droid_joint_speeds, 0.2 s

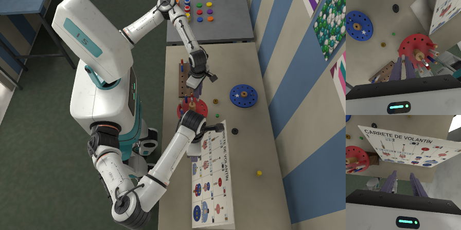R joints 134 55 -112 114 -62 94 60, 379 -249 315, 0 0 -100, -8 -100 0, 48. L joints 111 28 -107 105 107 -80 37, 424 96 206, 0 0 -100, -57 -82 0, 13. Torso joints 372. Base. Camera 358 -588 1226, -5 49 -87, 100 -4 -8

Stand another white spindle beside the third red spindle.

[0.00, 0.00, 0.00, 0.00, 0.00, 0.00, 0.00, 0.62, -0.03, 0.00, -0.02, 0.00, -0.03, 0.02, 0.00, 0.94, 0.000, 0.000, 0.000, 0.00]
